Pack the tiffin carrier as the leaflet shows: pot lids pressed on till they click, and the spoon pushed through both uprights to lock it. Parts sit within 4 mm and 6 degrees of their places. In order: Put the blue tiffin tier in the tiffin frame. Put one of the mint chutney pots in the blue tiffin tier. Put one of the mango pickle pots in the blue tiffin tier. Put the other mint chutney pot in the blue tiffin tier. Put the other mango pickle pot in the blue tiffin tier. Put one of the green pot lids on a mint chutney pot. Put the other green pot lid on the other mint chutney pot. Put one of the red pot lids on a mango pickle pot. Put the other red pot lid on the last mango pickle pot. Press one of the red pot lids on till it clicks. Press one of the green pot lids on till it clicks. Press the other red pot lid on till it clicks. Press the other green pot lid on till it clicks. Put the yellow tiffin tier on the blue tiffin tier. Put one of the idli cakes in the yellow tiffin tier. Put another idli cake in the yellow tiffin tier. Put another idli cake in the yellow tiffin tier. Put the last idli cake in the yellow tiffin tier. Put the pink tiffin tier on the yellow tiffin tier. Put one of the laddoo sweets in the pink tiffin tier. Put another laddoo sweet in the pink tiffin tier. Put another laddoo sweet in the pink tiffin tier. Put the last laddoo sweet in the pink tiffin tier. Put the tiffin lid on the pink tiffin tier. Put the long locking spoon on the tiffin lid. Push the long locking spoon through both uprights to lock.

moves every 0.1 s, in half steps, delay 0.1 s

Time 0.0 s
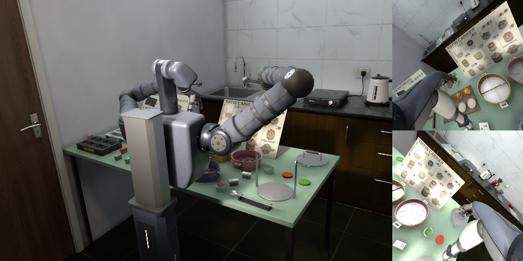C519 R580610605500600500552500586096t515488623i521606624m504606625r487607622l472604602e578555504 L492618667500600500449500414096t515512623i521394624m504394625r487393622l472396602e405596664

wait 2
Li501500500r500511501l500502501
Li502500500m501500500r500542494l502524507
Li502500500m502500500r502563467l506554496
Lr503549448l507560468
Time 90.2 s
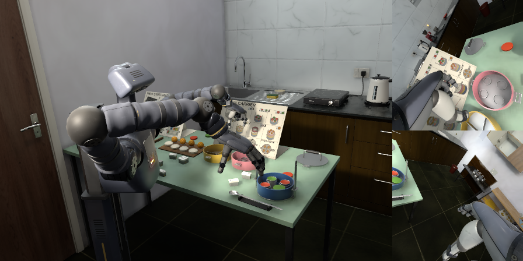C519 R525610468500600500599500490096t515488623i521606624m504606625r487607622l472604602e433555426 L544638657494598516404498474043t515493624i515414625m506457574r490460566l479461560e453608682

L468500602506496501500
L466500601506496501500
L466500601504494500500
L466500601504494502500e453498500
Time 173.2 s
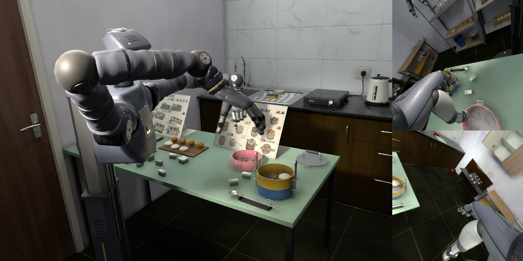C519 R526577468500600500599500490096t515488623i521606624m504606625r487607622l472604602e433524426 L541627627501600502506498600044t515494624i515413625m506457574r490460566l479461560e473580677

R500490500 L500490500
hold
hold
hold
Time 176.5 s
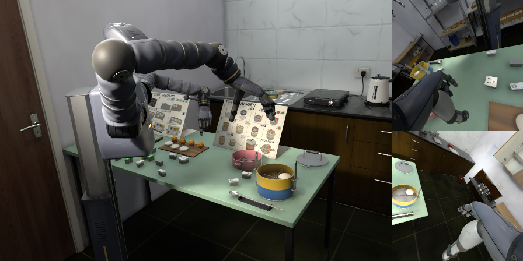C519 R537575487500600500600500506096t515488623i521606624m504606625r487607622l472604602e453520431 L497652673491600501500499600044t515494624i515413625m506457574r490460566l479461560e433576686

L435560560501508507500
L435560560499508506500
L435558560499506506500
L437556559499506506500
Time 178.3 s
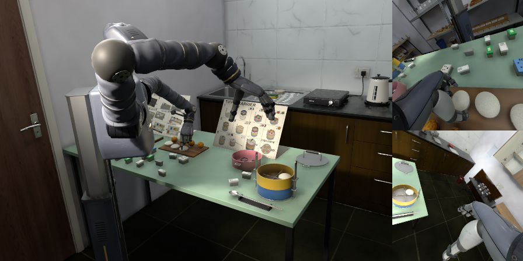C519 R537575487500600500600500506096t515488623i521606624m504606625r487607622l472604602e453520431 L469681698483598502510500599039t515491624i515416625m506457574r490460566l479461560e437583686

L500520500t500490500i500512500
Lt500501500i501503500
Lt500499500i501504500m500500497r500499498l500500498
Lr500500497
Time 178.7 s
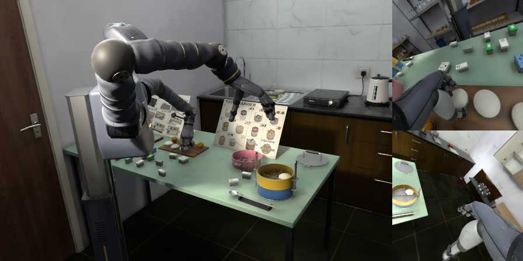C519 R537575486500600500600500506096t515488623i521606624m504606625r487607622l472604602e453520431 L469684698483599502510500599032t515487625i515423626m506457574r490460566l479461560e439586685

Lt499497500m500500497l500500497
Lm500500497r500500497
hold
hold
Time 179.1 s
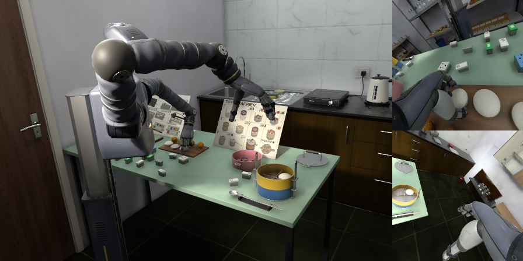C519 R537575487500600500600500506096t515488623i521606624m504606625r487607622l472604602e453520431 L469684698483598502510500599032t515486625i515422626m506457570r491460562l479461557e439586685

hold
L503476499
L506450492
L520434472t501495499i500505499r499499500l500499499
L534432450500498500500
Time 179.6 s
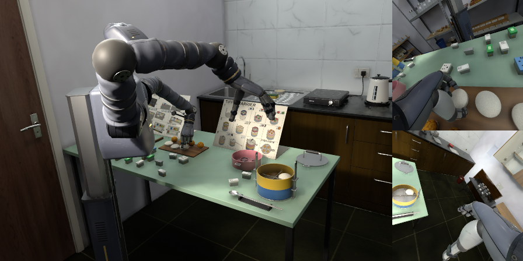C519 R537575487500600500600500506096t515488623i521606624m504606625r487607622l472604602e453520431 L470679697483598502511500599032t514487625i515423626m506457569r490460562l479461556e437583686

L546438433500496500500
L553448423
L557454421499496502500
L556454422
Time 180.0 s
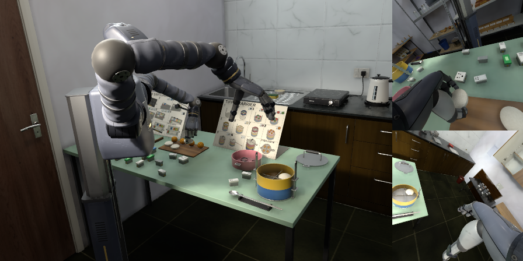C519 R537575486500600500600500506096t515488623i521606624m504606625r487607622l472604602e453520431 L479666684483599502509499600031t515486624i515424625m506457569r490459562l478460556e432578686

L554454422498496499500
L555454420498496499500
L557454421500496500500
L556454422500496500500e533500500
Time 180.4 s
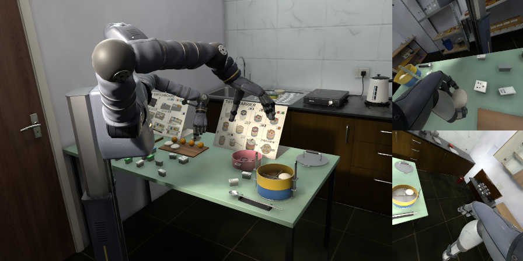C519 R537575487500600500600500506096t515488623i521606624m504606625r487607622l472604602e453520431 L491656667483598501506500600031t515486624i515424625m506457569r490459562l478460556e434578686

L557456421498496499500e538500498
L557458421498496499500e546502495
L556462418500496500500
L556464418500496500500
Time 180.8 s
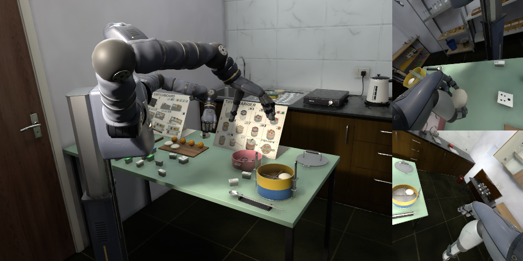C519 R537575487500600500600500506096t515488623i521606624m504606625r487607622l472604602e453520431 L503647650483598501503500600030t515485624i515424625m506457569r490459562l478460556e442578685

L558470417500496500500
L559472415498496499500
L559476415498496499500
L561478416500496500500e573502472
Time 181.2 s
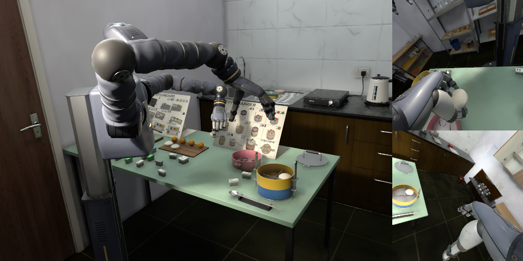C519 R537575487500600500600500506096t515488623i521606624m504606625r487607622l472604602e453520431 L517639629482598500500500600030t515485624i515424625m506457569r490459562l478460556e460580681

L561482416500496500500e578496466
L562484414501494498500
L560488413
L560492413498496499500
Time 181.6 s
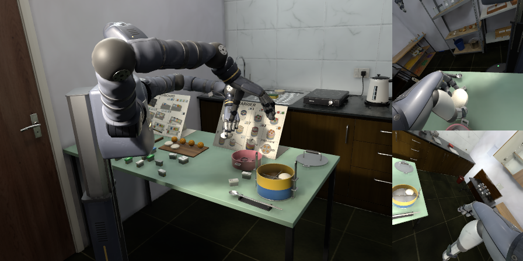C519 R537575487500600500600500506096t515488623i521606624m504606625r487607622l472604602e453519431 L529636613482598500497499600030t515485624i515424625m506457569r490459562l478460556e472580675

L560496413498496499500
L560498413500496500500e570500440
L561498411501496498500e568494435
L563498412501496498500e564498428
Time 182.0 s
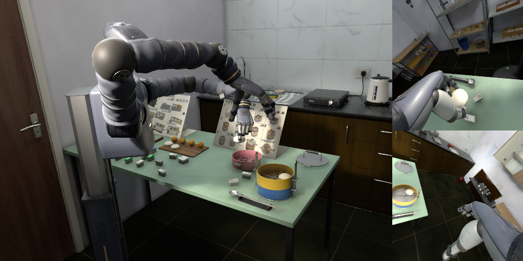C519 R537575487500600500600500506096t515488623i521606624m504606625r487607622l472604602e453520431 L542635595482598499495500600030t515485624i515424625m506457569r490459562l478460556e488581663

L560502413498496499500e560504424
L559510415498496499500
L556530422501496498500
L549552432501496498500
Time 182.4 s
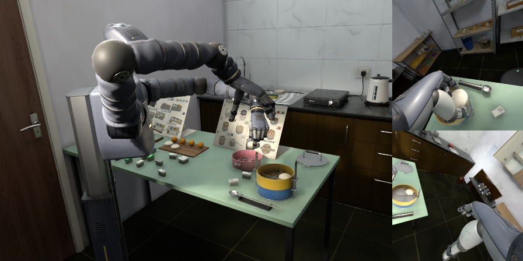C519 R537575487500600500600500506096t515488623i521606624m504606625r487607622l472604602e453520431 L555636576482598498492500600030t515485624i515424625m506457569r490459562l478460556e502582646

L534576452
L519586474e511542452
L507574490t499496500
L501550498
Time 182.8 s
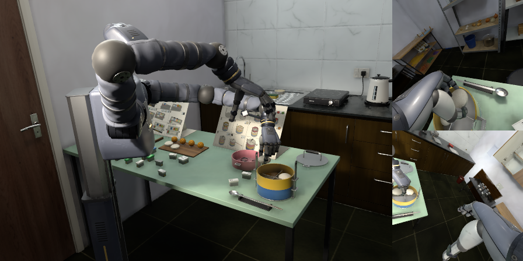C519 R537575486500600500600500506096t515488623i521606624m504606625r487607622l472604602e453520431 L563650564482598499490500600030t515485624i515424625m506457569r490459562l478460556e507590631

L499526502
hold
L500500500
hold
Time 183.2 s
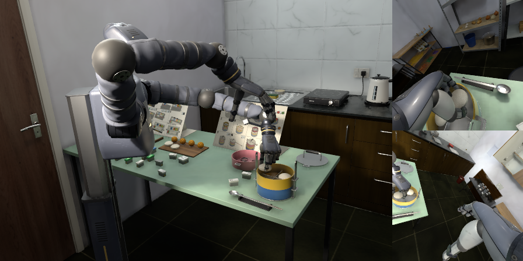C519 R537575487500600500600500506096t515488623i521606624m504606625r487607622l472604602e453520431 L564657564483598498490500600030t514485624i515424625m506457569r490459562l478460556e507593629

L500500500500498500500
hold
hold
L497518501
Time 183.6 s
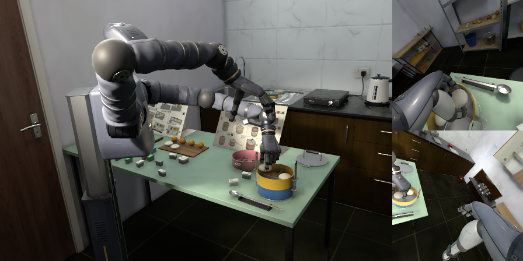C519 R537575487500600500600500506096t515488623i521606624m504606625r487607622l472604602e453520431 L564657564483598498489500599030t514485624i515424625m506457569r490459562l478460556e507593629

L497536501
L498548499
L500548500
L498540499
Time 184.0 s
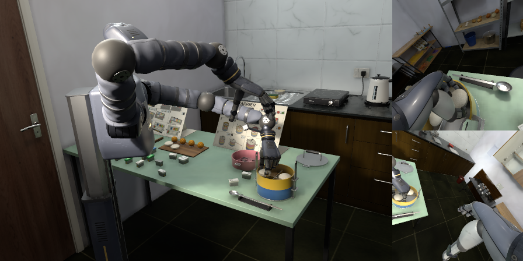C519 R537575487500600500600500506096t515488623i521606624m504606625r487607622l472604602e453520431 L563665564482598498489500599030t514485624i515424625m506457569r490459562l478460556e507597628

L498528499t501497500
L500520500
L500516500
L500508500
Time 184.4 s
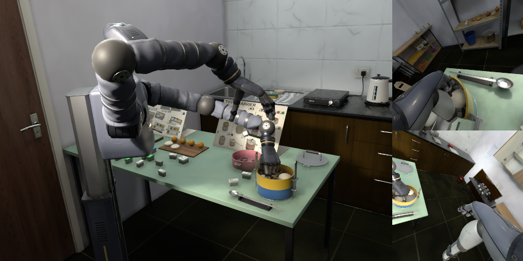C519 R537575487500600500600500506096t515488623i521606624m504606625r487607622l472604602e453520431 L563671564482598498489500599030t515485624i515424625m506457569r490459562l478460556e506601625

hold
L500500500
hold
Li500502500
Lt500499500i500501500
Lt500501500i500499500
Lt500502500i500498500
Lt500503500i500497500
hold
Lt500501500i500498500m500500501
Lt500499500m500500503r500500502l500500502
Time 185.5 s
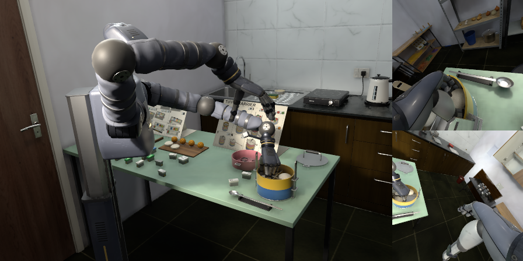C519 R537575487500600500600500506096t515488623i521606624m504606625r487607622l472604602e453520431 L563672564483598498489500599035t515488624i515421625m506457569r490459562l478460556e506602624

L500496500i500499500m500500504r500501503l501501503
L500474500e504480511
L502448501t500503500i500495500r500500502e506466520
L499422502t500506500i500493500m500500501l500500501e504456530
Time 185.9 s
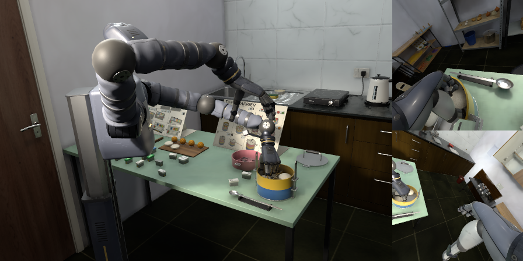C519 R537575487500600500600500506096t515488623i521606624m504606625r487607622l472604602e453520431 L563668564483598498489500599034t515487624i515420625m506457573r490460564l479461558e506600625

L496404505r500500501e501450536
L490396513e498446543
L478402527500502500500e491446553
L465420548
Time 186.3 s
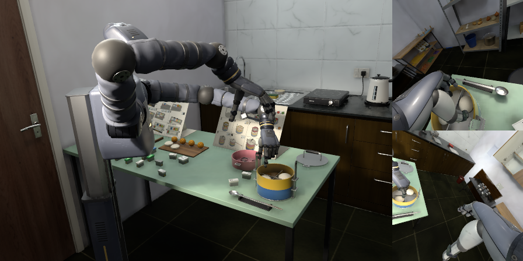C519 R537575486500600500600500506096t515488623i521606624m504606625r487607622l472604602e453520431 L562648566483599498489500599043t515493624i515413625m506457574r490460565l478461559e507590633

L452440566499504502500
L441464579499504502500
L439480584499504502500
L435490587499504502500e439488580
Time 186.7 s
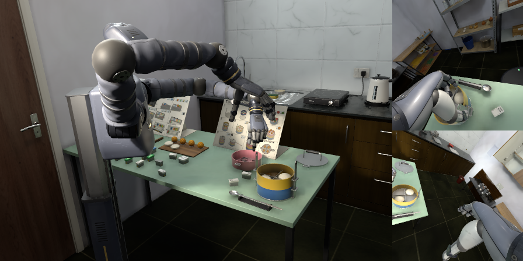C519 R537575487500600500600500506096t515488623i521606624m504606625r487607622l472604602e453520431 L551637580483599499492500600043t515493624i515413625m506457574r490460565l478461559e499583650

L436494585499504502500
L436494585500504500500
L436496585502504501500
L435496587501504503500
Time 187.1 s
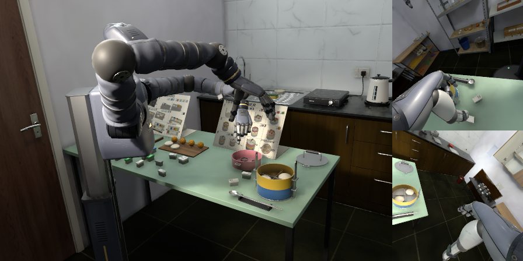C519 R537575487500600500600500506096t515488623i521606624m504606625r487607622l472604602e453520431 L537635599484599499494500600043t515493624i515413625m506457574r490460565l478461559e485581666

L435498587499504502500e424492550
L436500585499504502500e424488544
L436504585500504500500
L436506585500504500500
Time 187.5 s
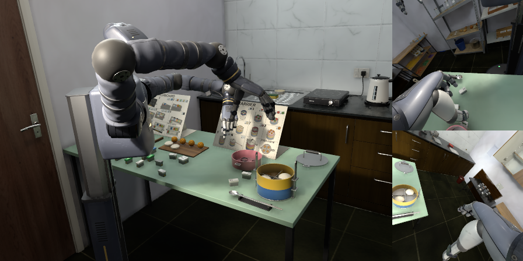C519 R537575487500600500600500506096t515488623i521606624m504606625r487607622l472604602e453520431 L524635617483599499497500600043t515493624i515413625m506457574r490460566l478461559e468579678

L436510585501504503500
L436514585501504503500
L437518583500504500500
L437520583500504500500
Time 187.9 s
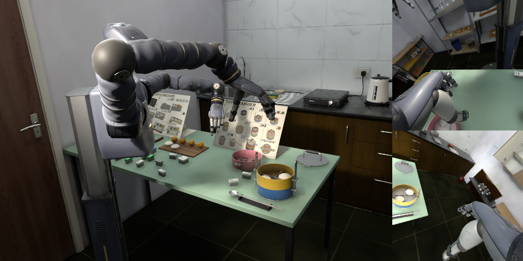C519 R537575487500600500600500506096t515488623i521606624m504606625r487607622l472604602e453520431 L510637636483599500500500600043t515493624i515413625m506457574r490460566l478461559e450578684

L437522583
L440526582502504501500
L440530582
L440534582501504503500
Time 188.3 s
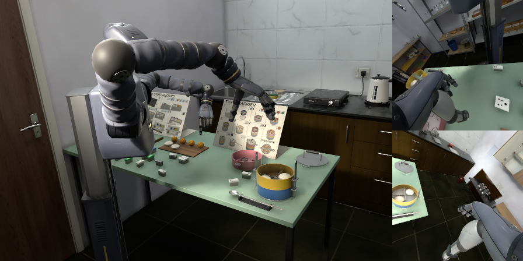C519 R537575487500600500600500506096t515488623i521606624m504606625r487607622l472604602e453520431 L496643654483599500503500600043t515493624i515413625m506457574r490460566l478461559e435576686

L441536580499504502500
L441538579500504500500
L441538580
L441540579502504501500
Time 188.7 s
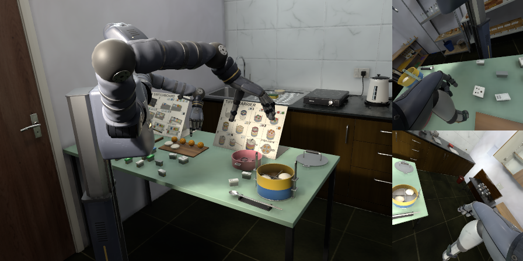C519 R537575487500600500600500506096t515488623i521606624m504606625r487607622l472604602e453520431 L483651671483599500505501600043t515493624i515413625m506457574r490460566l478461559e426574686

L441542579
L441542579500504500500
L441540579500504500500
L441540579
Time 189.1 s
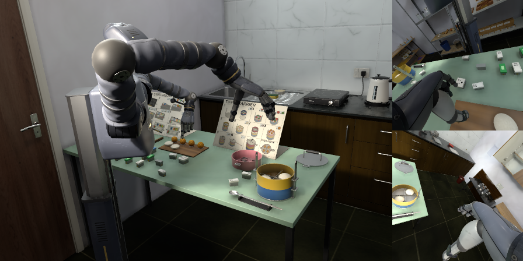C519 R537575487500600500600500506096t515488623i521606624m504606625r487607622l472604602e453520431 L470660689483599501508501600043t515493624i515413625m506457574r490460566l478461559e423573686

L442542577502504501500
L445546571
L453548562500504500500
L470546541
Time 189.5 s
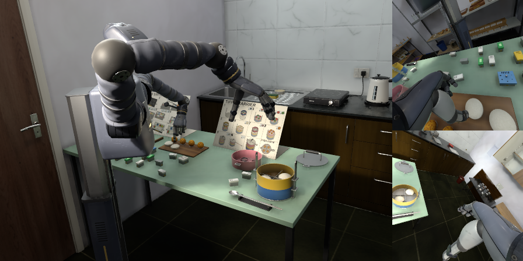C519 R537575487500600500600500506096t515488623i521606624m504606625r487607622l472604602e453520431 L458669705483598501510501600043t515493624i515413625m506457574r490460566l478461559e427575686

L487540518
L497526505
hold
hold
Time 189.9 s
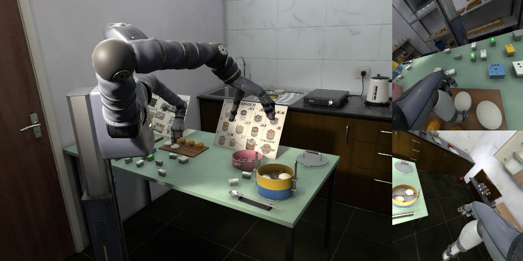C519 R537575487500600500600500506096t515488623i521606624m504606625r487607622l472604602e453520431 L456676709483598501511501599043t515493624i515413625m506457574r490460566l478461559e433580686

hold
hold
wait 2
L498518499
L498536499t500495500i500505500
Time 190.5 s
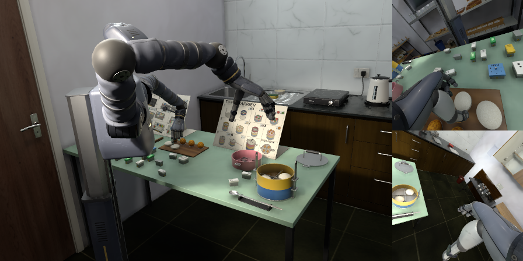C519 R537575487500600500600500506096t515488623i521606624m504606625r487607622l472604602e453520431 L456676709483598501511501599043t515493624i515413625m506457574r490460566l478461559e433580686

L501542498t500487500i500513500
L500534500503500499500i500513500
L500520500t500490500i500512500
Lt501500500i501503500
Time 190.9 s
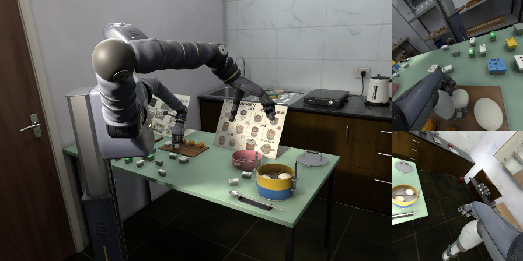C519 R537575487500600500600500506096t515488623i521606624m504606625r487607622l472604602e453520431 L455683708482598502510500599031t515485624i514422625m506457574r490460566l478461559e437585685

Lt500498500i501504500m500500498r500500498l501500499
Lm500500497r500500497l501500498
Lm500500497l501500497
Lm500500497r500499498
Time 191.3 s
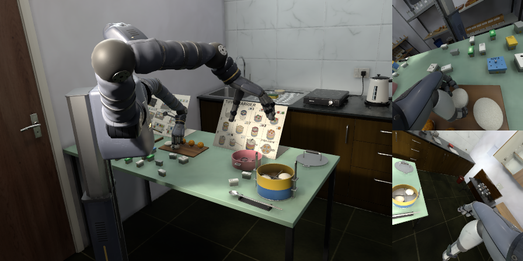C519 R537575487500600500600500506096t515488623i521606624m504606625r487607622l472604602e453520431 L455684708483598502511500599032t515486625i515422626m506457572r490460563l479461558e437585685

hold
hold
hold
L501474498
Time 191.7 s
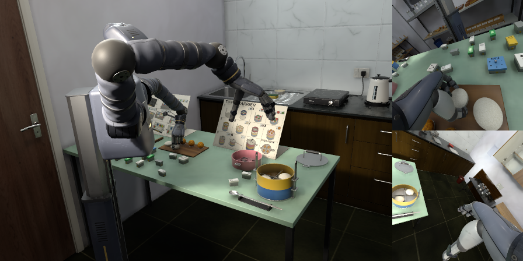C519 R537575486500600500600500506096t515488623i521606624m504606625r487607622l472604602e453520431 L455684708483599502511499599032t515486625i515422626m506457569r490459562l479461556e437585685

L506448492500498500500
L525434470500490500500t499496499i500505499r500500499l500499499
L543432445500482500500
L555440429500476500500
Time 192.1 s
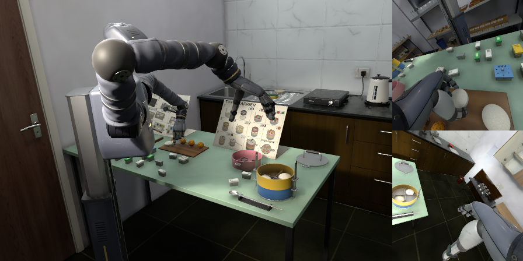C519 R537575487500600500600500506096t515488623i521606624m504606625r487607622l472604602e453520431 L459674704483598502506499600031t514486624i515423625m506457569r490459561l479460556e431579686

L560450422498474499500
L564454419497474501500
L564454419497474501500
L563454421500474500500
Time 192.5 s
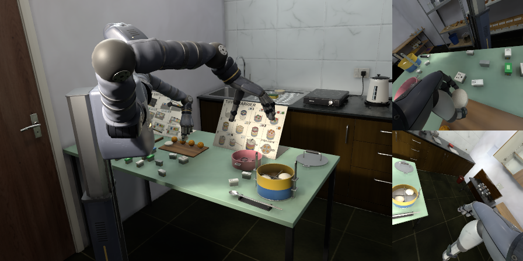C519 R537575487500600500600500506096t515488623i521606624m504606625r487607622l472604602e453520431 L472663687483598498487499599031t514486624i515424625m506457569r490459561l479460555e423573686

L564454419500474500500t501495500
L564454419498474499500
L561456420498474499500
L563456421498472499500
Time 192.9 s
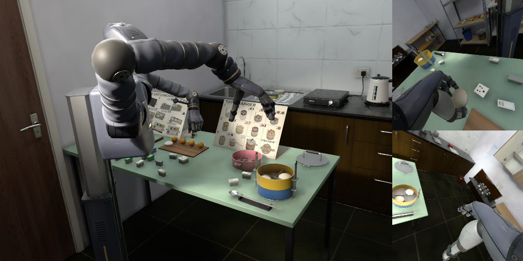C519 R537575487500600500600500506096t515488623i521606624m504606625r487607622l472604602e453520431 L486653670483598495469500595030t514485624i515424625m506457569r490459561l479460555e421571686

L564456419500472500500
L565460418500474500500
L565462418498474499500
L566466416498472499500
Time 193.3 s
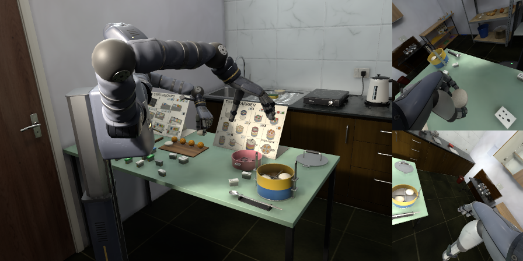C519 R537575487500600500600500506096t515488623i521606624m504606625r487607622l472604602e453520431 L500644652484598492451499587030t515485624i515424625m506457569r490459561l479460555e423572686

L566470416500472500500
L566472416500472500500
L566474414500472500500
L569478413498470499500e568518496
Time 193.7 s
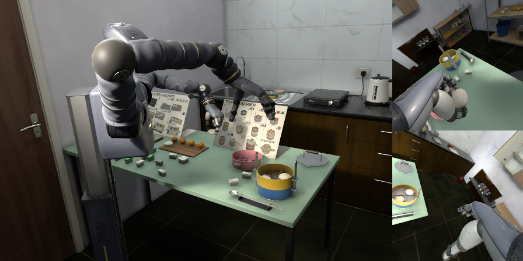C519 R537575487500600500600500506096t515488623i521606624m504606625r487607622l472604602e453520431 L514638634486598489434499575030t515485624i515424625m506457569r490459561l479460555e433576686

L569482413498470499500
L568484415501472498500
L566488414500472500500
L567490412500470500500
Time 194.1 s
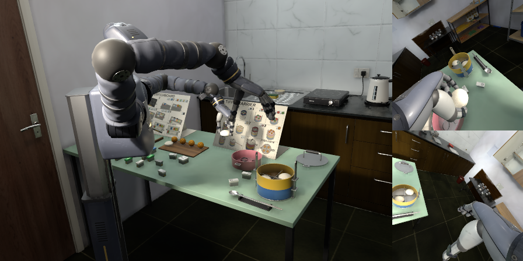C519 R537575487500600500600500506096t515488623i521606624m504606625r487607622l472604602e453520431 L529634615489599487420500560030t515485624i515424625m506457569r490459561l479460555e449580684

L567492412500470500500e597514461
L567496412500470500500e595510456
L569500413501470498500e595512447
L569504413501470498500
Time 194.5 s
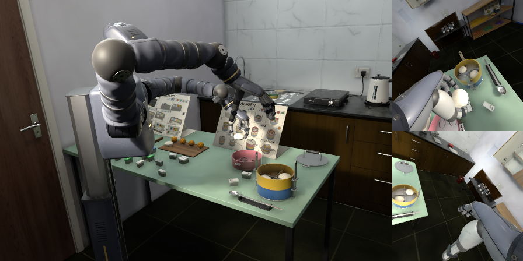C519 R537575487500600500600500506096t515488623i521606624m504606625r487607622l472604602e453520431 L544633596492598485409499542030t515485624i515424625m506457569r490459561l479460555e470583676

L569504413500472500500
L567504412498472499500
L567504412498470499500
L567508412500470500500e575508405
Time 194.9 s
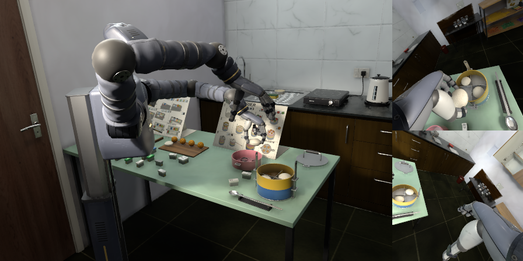C519 R537575487500600500600500506096t515488623i521606624m504606625r487607622l472604602e453520431 L559633577496598483402500522030t515485624i515424625m506457569r490459561l479460555e490587661

L566512414501472498500e566508401
L563530421501474498500e555514400
L555554429500476500500
L539578450500482500500
